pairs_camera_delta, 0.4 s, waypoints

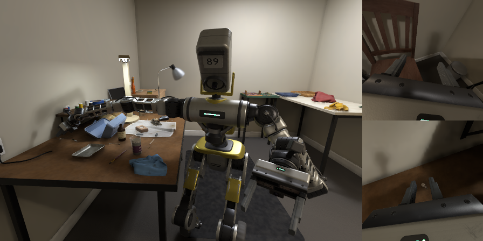R -752 84 1088, -75 58 32, 19 -27 94, 32. L 177 194 357, -58 57 -58, -78 -17 61, 80. Base. Camera 424, 0 -96 -28

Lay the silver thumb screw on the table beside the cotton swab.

R: position x=-7 y=+25 z=+7 rotation rx=+0.1 ry=-0.6 rz=+0.3 | L: position x=+0 y=+0 z=+0 | base forward=+0 left=+0 turn_left=+0.0
